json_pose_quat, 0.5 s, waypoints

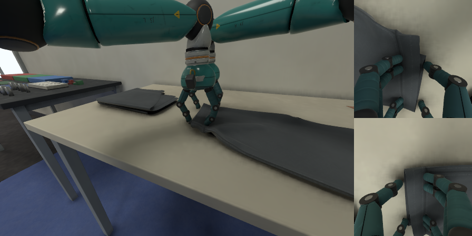R 623 -110 820, -4 -8 -100, -39 -92 9, 40, tips 0 -29 146, 12 28 146, -12 28 146. L 510 -63 819, -3 -9 -100, 39 92 -9, 40, tips 0 29 145, 12 -28 147, -12 -27 146. Base. Head 0 26. Camera 191 0 974, 90 0 -44, 0 -100 0
{"right": {"position": [0.623, -0.110, 0.820], "rotation": [0.044, 0.979, -0.199, -0.010], "gripper": 0.040, "thumb": [0.000, -0.029, 0.146], "index": [0.012, 0.028, 0.146], "middle": [-0.012, 0.028, 0.146]}, "left": {"position": [0.510, -0.063, 0.819], "rotation": [0.007, -0.198, -0.979, 0.046], "gripper": 0.040, "thumb": [0.000, 0.029, 0.145], "index": [0.012, -0.028, 0.147], "middle": [-0.012, -0.027, 0.146]}, "base": [0.000, 0.000, 0.000], "head": [0.000, 0.451]}

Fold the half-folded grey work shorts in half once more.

{"right": {"position": [0.621, -0.114, 0.818], "rotation": [0.041, 0.979, -0.200, -0.011], "gripper": 0.026, "thumb": [0.000, -0.020, 0.145], "index": [0.012, 0.022, 0.146], "middle": [-0.012, 0.022, 0.146]}, "left": {"position": [0.508, -0.067, 0.815], "rotation": [0.011, -0.198, -0.979, 0.052], "gripper": 0.026, "thumb": [0.000, 0.022, 0.145], "index": [0.012, -0.020, 0.146], "middle": [-0.012, -0.020, 0.146]}, "head": [-0.011, 0.448]}
